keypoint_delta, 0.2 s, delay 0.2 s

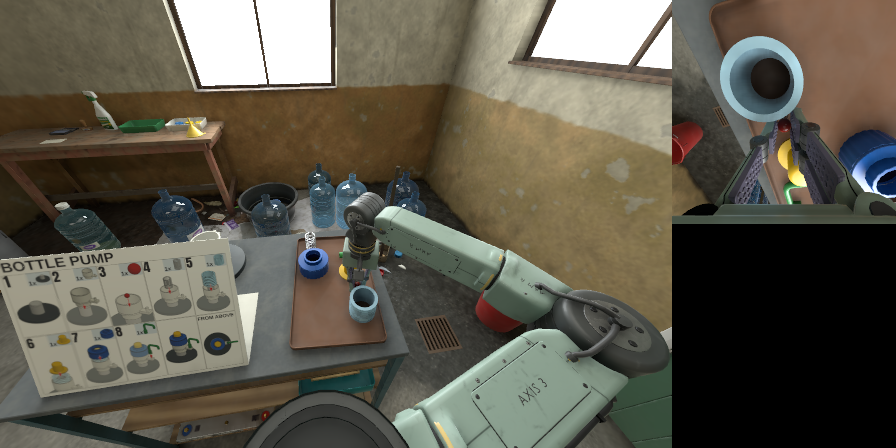R 61 531 373, 0 100 0, -99 0 15, 16. Base. Camera 584, 0 65 76, 100 0 0

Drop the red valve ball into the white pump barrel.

R446438522495500501504500500 B500500500
